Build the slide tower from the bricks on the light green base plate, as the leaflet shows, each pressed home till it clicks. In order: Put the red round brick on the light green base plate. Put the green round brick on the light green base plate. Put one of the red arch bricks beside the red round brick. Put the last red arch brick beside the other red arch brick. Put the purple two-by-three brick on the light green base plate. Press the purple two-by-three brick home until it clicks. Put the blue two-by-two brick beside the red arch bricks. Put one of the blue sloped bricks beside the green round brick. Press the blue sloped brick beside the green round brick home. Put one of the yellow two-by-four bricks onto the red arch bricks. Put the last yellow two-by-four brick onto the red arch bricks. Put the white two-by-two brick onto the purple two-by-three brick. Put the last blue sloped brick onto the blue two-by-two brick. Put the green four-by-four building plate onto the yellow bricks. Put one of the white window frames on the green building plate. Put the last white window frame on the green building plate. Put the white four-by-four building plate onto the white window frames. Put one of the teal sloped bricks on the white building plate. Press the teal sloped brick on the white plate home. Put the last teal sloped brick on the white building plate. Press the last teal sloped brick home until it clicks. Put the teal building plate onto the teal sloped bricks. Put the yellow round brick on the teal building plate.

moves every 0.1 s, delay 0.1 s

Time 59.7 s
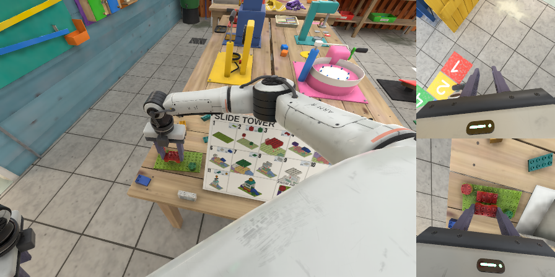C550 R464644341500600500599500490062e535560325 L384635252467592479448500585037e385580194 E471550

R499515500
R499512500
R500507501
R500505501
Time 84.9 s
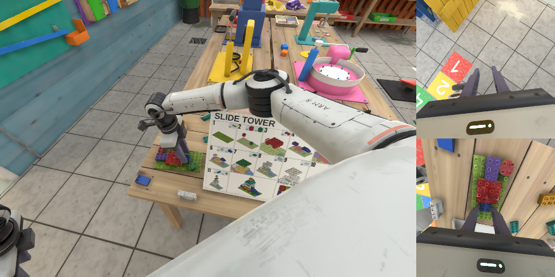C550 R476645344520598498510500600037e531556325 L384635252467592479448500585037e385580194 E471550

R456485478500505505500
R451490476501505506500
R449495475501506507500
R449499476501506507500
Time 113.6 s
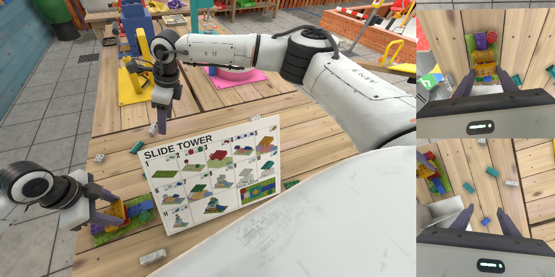C550 R461608353479598502508500600069e547539331 L430638288518598510455499589063e392586212 E471550

hold
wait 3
L500502500
L500504500
L500510500
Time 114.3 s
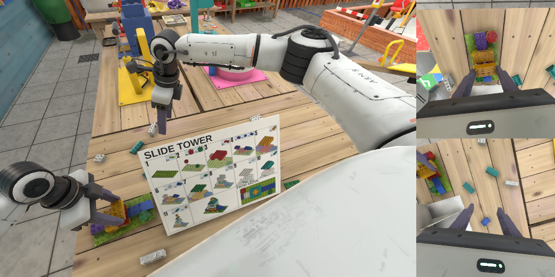C550 R461608353479598502508500600069e547539331 L430639288518598510455499589063e392586213 E471550

L500514500
L499512499
L498507499
L499505499
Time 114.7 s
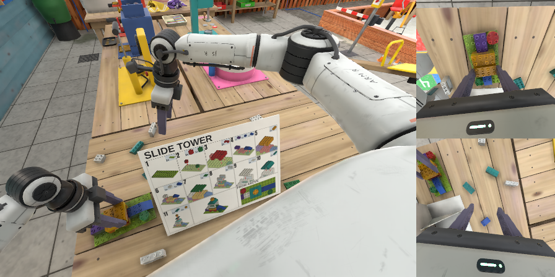C550 R461608353479598502508500600069e547539331 L430643288518598510455499589063e392587212 E471550

L500506500
L500512498
L500518496
L500519496
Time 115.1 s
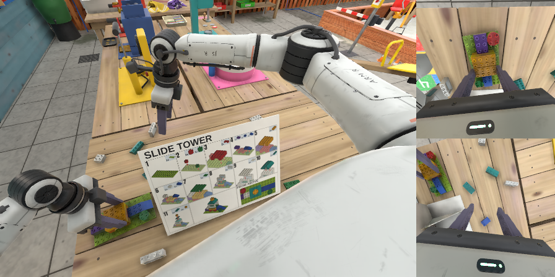C550 R461608353479598502508500600069e547540331 L429645288518598511455498589063e392587211 E471550

hold
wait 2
L500508497
L500502499498500501510
L500501499498500501507
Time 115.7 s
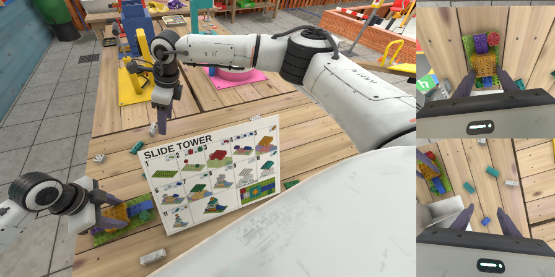C550 R461609353479598502508500600069e547540331 L429646288519598511455498589063e392588210 E471550

hold
hold
hold
hold
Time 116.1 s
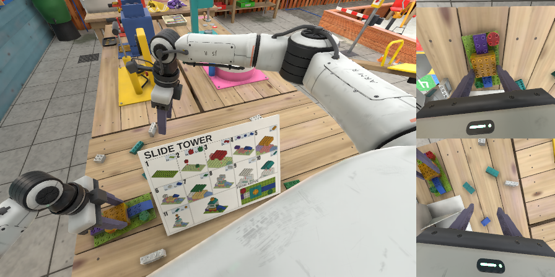C550 R461608353479598502508500600069e547539331 L429646288518598510455499589070e393588210 E471550

L500499501500500500500
hold
hold
hold
L500489500
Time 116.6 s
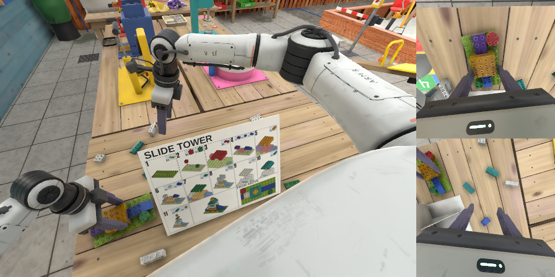C550 R461608353479598502508500600069e547539331 L429646288518598510455499589070e393588211 E471550

L498479503500499500500
L489478515501493499500
L479482529501486497475
L472488538502480496500
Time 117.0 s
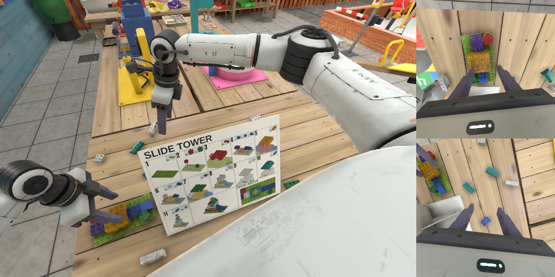C550 R461608353479598502508500600069e547539331 L426638293518598512449499586070e392586213 E471550

L468492543503478497500
L467496545503477497500
L466499545503477497500
L465501545504477498500
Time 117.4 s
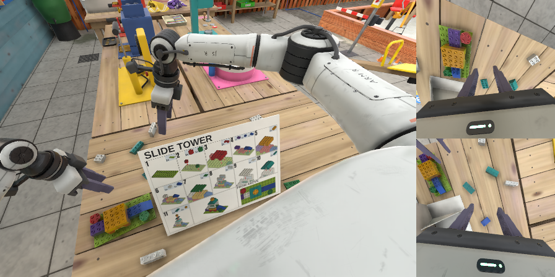C550 R461608353479598502508500600069e547539331 L412635311518596521423501564045e393583222 E471550

L465501545505477499500
L465503545505477499500
L466505544505477499500
L468507540504479500500
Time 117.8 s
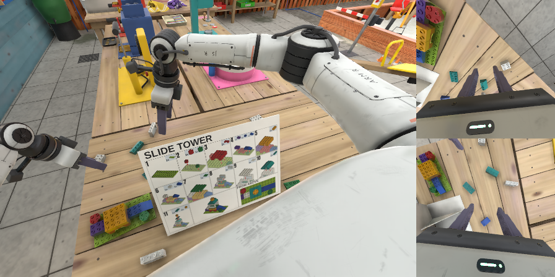C550 R461608353479598502508500600069e547539331 L397636331513594532406501534045e397580233 E471550

L471508535504482500500
L478511527504486501500
L484513519503490501500
L491513511501494501500
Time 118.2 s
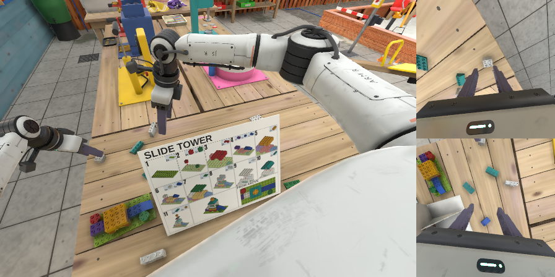C550 R461608353479598502508500600069e547539331 L386640344505592538401501511045e403575245 E471550

L496511504
L499507500
hold
L500500500
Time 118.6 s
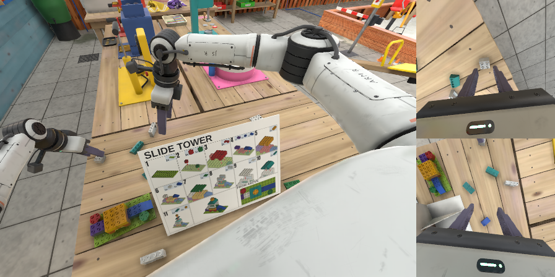C550 R461608353479598502508500600069e547539331 L385644346503592539400500507045e406573249 E471550

hold
hold
L500507500
L501514499
L501516499
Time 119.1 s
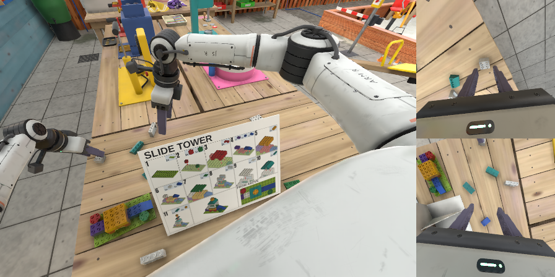C550 R461608353479598502508500600069e547539331 L384645346503592539400500507045e407573249 E471550

L500515500
L500510500
hold
hold
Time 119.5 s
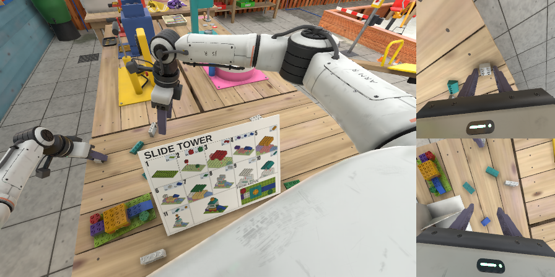C550 R461608353479598502508500600069e547539331 L385651346503592539400500507045e409574251 E471550

L500500500500500500460
L499501500500500500460
L500500500500500500460
hold
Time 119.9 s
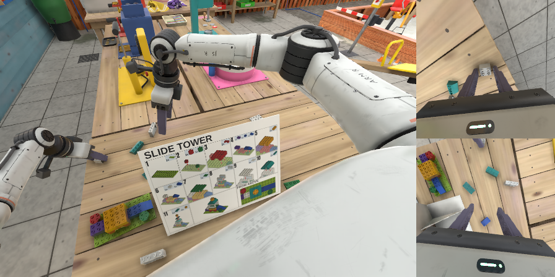C550 R461608353479598502508500600069e547539331 L385651346503592539400500507045e409573251 E471550

L500500500500500500460
L500501500500500500490
L500500500500500500490
L500500500500500500490
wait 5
L503490493500504500500
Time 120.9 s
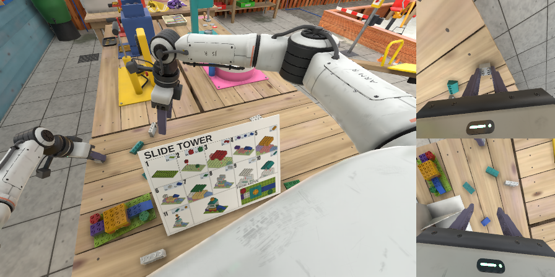C550 R461608353479598502508500600069e547539331 L385651346503592539400500507030e409574251 E471550

L508480484500508500500
L514479470500514500500
L519481460500519499500
L523484453500522499500
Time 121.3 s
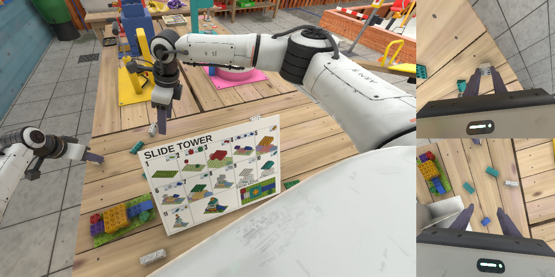C550 R461608353479598502508500600069e547539331 L388644339506592539402499519030e402580240 E471550

L525485449500523499500e477508455
L525487447499524499500
L525488447499525499500
L526490447499525499500
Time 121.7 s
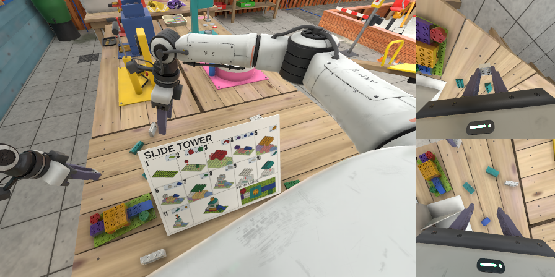C550 R461608353479598502508500600069e547539331 L398638317518592535413498550030e393584219 E471550

L525491447499525499500
L523494450499524499500
L522496454499522499500
L518500461499518499500
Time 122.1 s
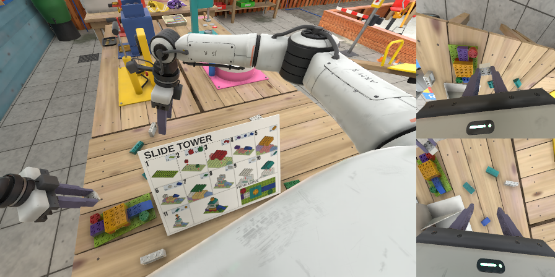C550 R461608353479598502508500600069e547539331 L409634294529592525437499578030e387583203 E471550

L513505470499514499500
L508508483500508499500
L503510494500503499500
L500507499
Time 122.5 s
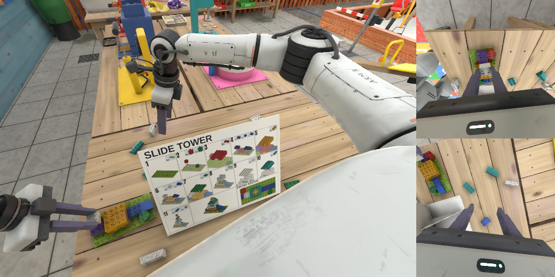C550 R461608353479598502508500600069e547539331 L415636281534592518455499589030e386582195 E471550

L500503500
hold
hold
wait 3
L500501499500499500500
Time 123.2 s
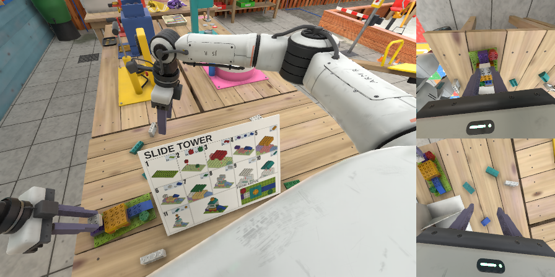C550 R461608353479598502508500600069e547539331 L415637281535592518455500589030e386582194 E471550

L499504498
L499510498500499500500
L500515500
L501513501
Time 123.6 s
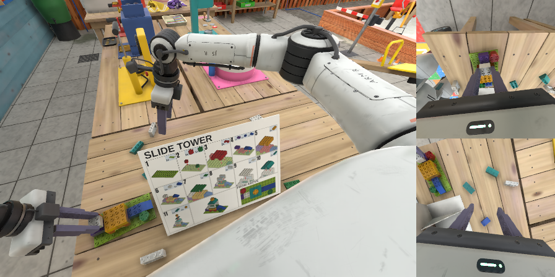C550 R461608353479598502508500600069e547539331 L415640280535592518454500589030e387582193 E471550

L501507500
L501504500
L501505500
L500510499
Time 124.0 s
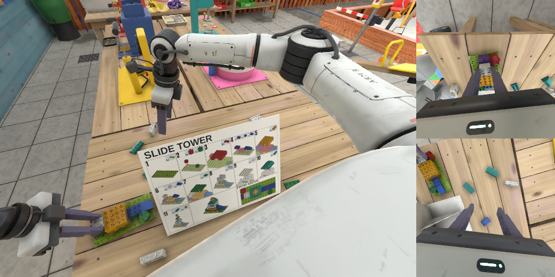C550 R461608353479598502508500600069e547539331 L415644280535592518454500589030e388584193 E471550

L500514497
L500514497
hold
hold
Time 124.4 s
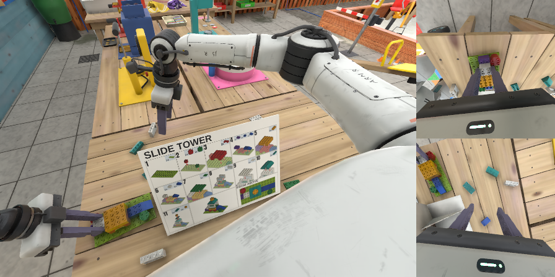C550 R461608353479598502508500600069e547539331 L415645281535591519454499589031e388584193 E471550

L500507498
L500502499498500501510
L500501499498500501507
hold
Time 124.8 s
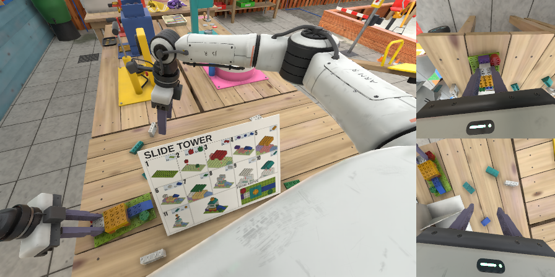C550 R461608353479598502508500600069e547539331 L416645280535592519454499589031e388584193 E471550

hold
hold
hold
hold
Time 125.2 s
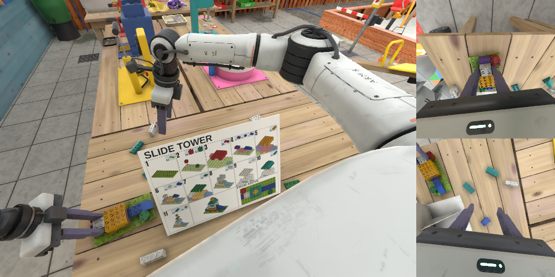C550 R461608353479598502508500600069e547539331 L416645280535592518454500589038e388584193 E471550

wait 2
R503506500500490499475 L500490501
R507512500500479498500 L497480502500500501500
R511514500500470498500 L484477507499500504500
R514513500501464497500 L469479512496500507503
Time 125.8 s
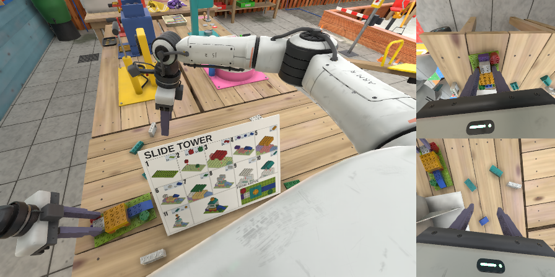C550 R463611353481598499493500600069e547541331 L415641281534592518454500589038e387583194 E471550

R516513501502461496500 L457484517494500509500
R515513501502460497500 L451490519494500511500
R515513501502460497500 L448494520494500512500
R515512502503460497500 L449496520494500512500
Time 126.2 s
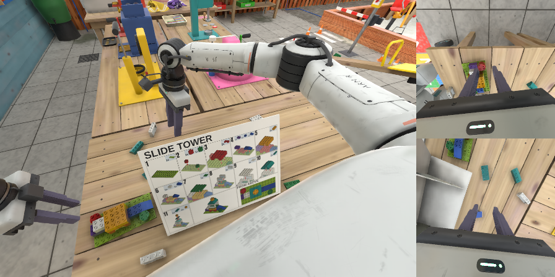C550 R469616353488599492440499580044e546543331 L398634287522597511454500589041e384578205 E471550

R515512503503460498500 L453499518495500512500
R515513503503460498500 L458502516496500511500
R515514503504461499500 L466506512496500509500
R514516503504460500500 L476510509497500506500
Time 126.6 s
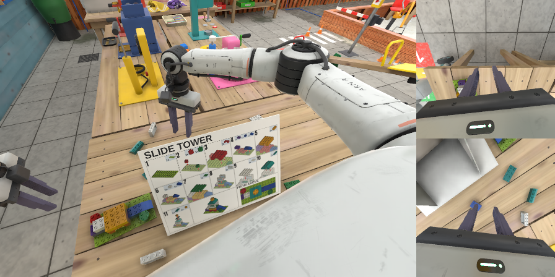C550 R476622355497600491405500531044e546545330 L377633295506600503454500589041e385573219 E471550

R514518503504460500500 L487512505499500504500
R513519503504461500500 L496511502
R513521503503463500500 L499507500
R511524503503467501500
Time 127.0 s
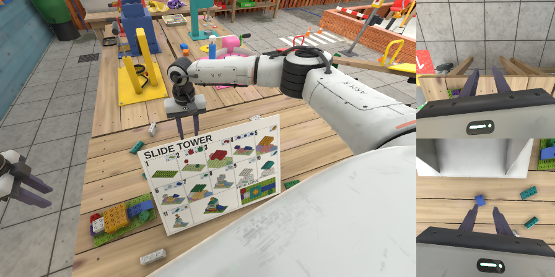C550 R482630356500600497404500472044e550548330 L370637298500600500454500589041e386572224 E471550

R508527502502475501500
R506527501501483501500
R502522500501491501500
R500514501
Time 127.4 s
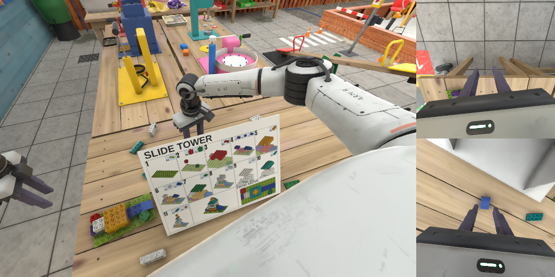C550 R486641357500600500423500437044e552552330 L370638298500600500454500589041e386572224 E471550

R499506500
R500502500
hold
hold
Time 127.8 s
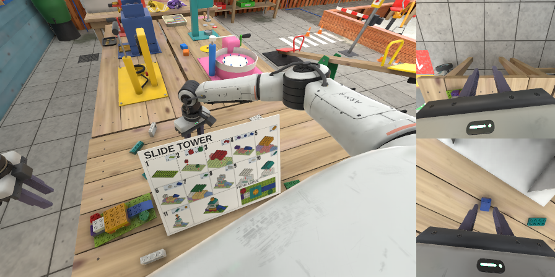C550 R486645357499600500424500435044e552554329 L370638298500600500454500589041e386572224 E471550

hold
R501502499
R502506499
R502514499
R501519500
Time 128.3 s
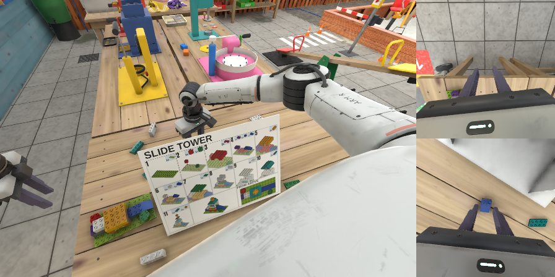C550 R486647357499600500424500435044e552555329 L370638298500600500454500589041e386572224 E471550

R500515500
R500508500
R499502501500501500500
hold
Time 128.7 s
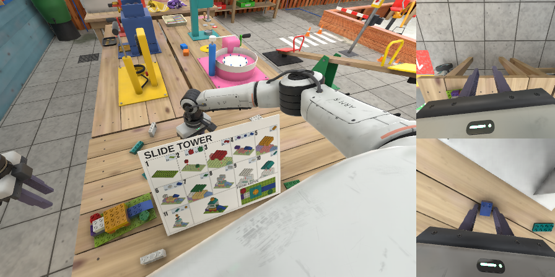C550 R486652357499600500424500435044e551558328 L370638298500600500454500589041e386572224 E471550

R500500500500500500500
R500500500500500500460
R500500500500500500460
R500500500500500500460
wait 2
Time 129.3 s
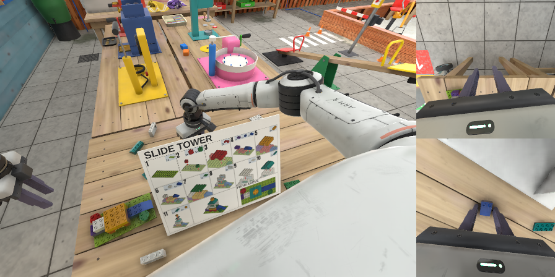C550 R486652357500600500424500436044e551558328 L370638298500600500454500589041e386572224 E471550

R500500500500500500490
R500500500500500500490
R500500500500500500490
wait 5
R499485500
R496469500500501500500
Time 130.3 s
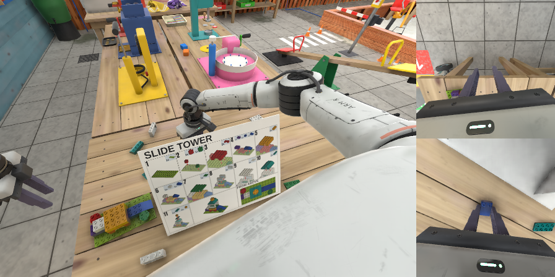C550 R486652356500600500424500436030e551558328 L370638298500600500454500589041e386572224 E471550

R489456501500504500500
R482451501499507499500
R473451501499509499500
R466455501500512500500 L500500500
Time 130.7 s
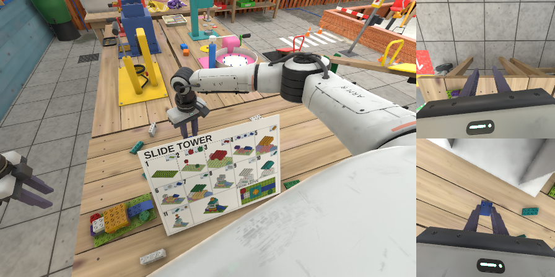C550 R480632357500600500419500442030e550550330 L370638298500600500454500589041e386572224 E471550

R461459499500515500500
R458462497500518500500
R454466495500520500500
R453469492500522500500
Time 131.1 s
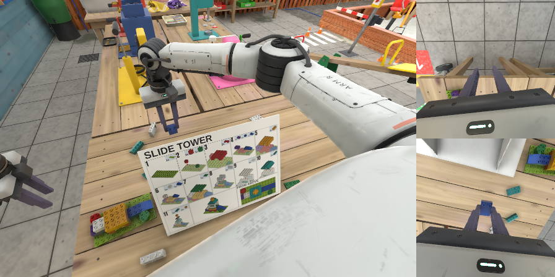C550 R463614356500600500407500463030e534542328 L370638298500600500454500589041e386572224 E471550

R452473486501526500500
R453476479501529500500
R457482470501532500500
R462487462501534501500
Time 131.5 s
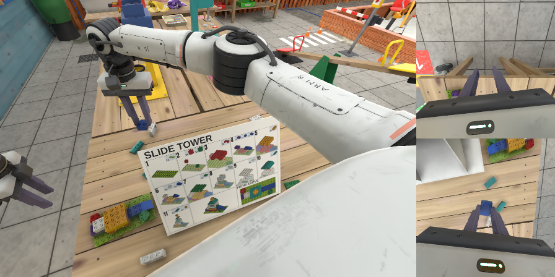C550 R442603349500600500400500504030e512536319 L370638298500600500454500589041e386572224 E471550

R472494454500534501500
R482501449500534501500
R492510446500532500500e504501503
R500516446499529500500
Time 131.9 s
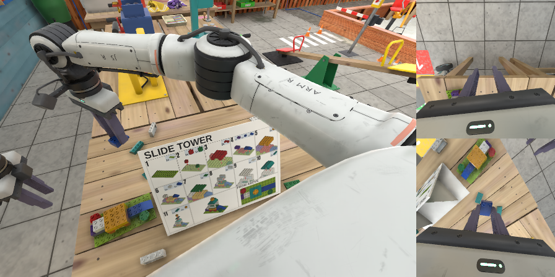C550 R431601328500600501415499552030e505535313 L370638298500600500454500589041e386572224 E471550

R506522448499526501500
R510527451499523501500
R512533455499519500500
R512539461499516500500
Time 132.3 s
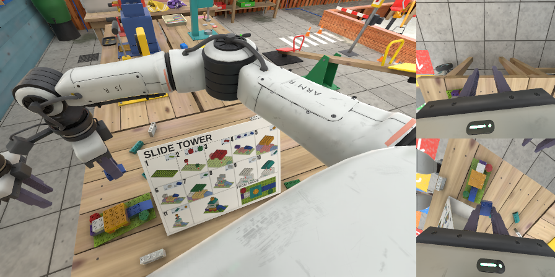C550 R434611305499600501439499579030e508537316 L370637298500600500454500589041e386572224 E471550

R510542470499512500500
R507541479499508500500
R504537487499505500500
R502531494
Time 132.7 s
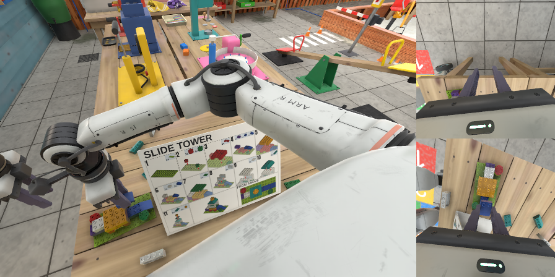C550 R438629293500600500453500588030e508546315 L370637298500600500454500589041e386572224 E471550

R501522498500501500500
R500514500
R500506500
hold
